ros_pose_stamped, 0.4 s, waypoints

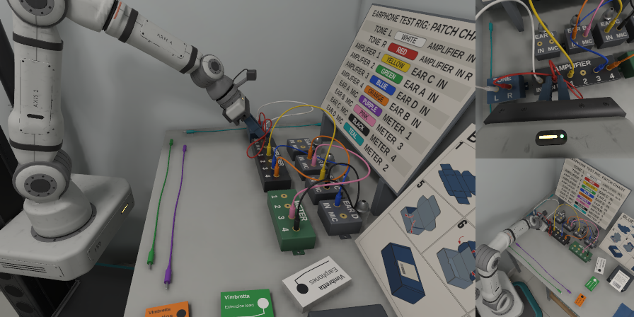R 581 238 892, 63 8 -78, 14 -99 1, 10. Camera 640 -533 1281, -14 84 -53, 99 15 -1
pose: {position: {x: 0.5808, y: 0.2378, z: 0.8924}, orientation: {x: -0.940, y: -0.067, z: -0.334, w: 0.018}}
gripper: {position: 0.0103}

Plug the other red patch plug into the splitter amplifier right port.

pose: {position: {x: 0.5911, y: 0.2414, z: 0.8902}, orientation: {x: -0.940, y: -0.071, z: -0.334, w: 0.019}}
gripper: {position: 0.0001}
